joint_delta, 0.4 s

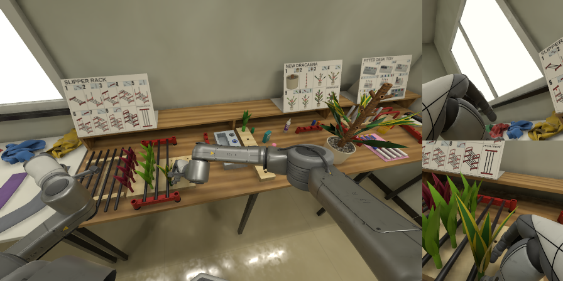R joints 71 7 -85 77 -142 40 -89, 501 285 79, -19 44 -88, 92 40 0, 11, tips 15 31 134, 17 71 135, 7 47 80, -11 43 71. L joints -29 50 1 130 -39 -89 97, 353 638 261, 34 64 -68, -15 -68 -72, 14, tips 15 -29 134, 17 -72 135, 7 -47 80, -11 -44 71. Torso joints 750. Base. Camera 134 22 713, 71 16 -69, 22 -98 0

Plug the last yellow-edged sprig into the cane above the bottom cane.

R482476496472470494510493t500504499i500496499m499501499r500501499 L500500500500500500500499t500500500i500500500m500500500r500501500 B500500500
